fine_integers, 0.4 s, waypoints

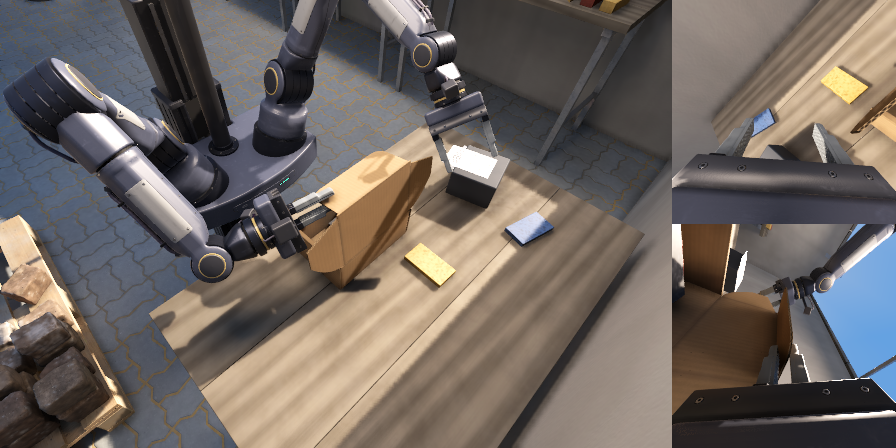R 508 -59 215, 30 94 17, -52 0 86, 13. L 608 246 183, 69 -14 -71, -61 -63 -48, 80. Base. Camera 840 -350 706, -45 42 -79, 69 72 -1
50770,-5920,21529,-1796,16915,18595,1338,60795,24585,18259,-24333,12320,-10867,8000,0,0,0

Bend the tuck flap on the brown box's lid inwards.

51367,-6157,22276,1483,19061,19785,6640,60814,24582,18276,-24336,12323,-10861,6600,11,12,3
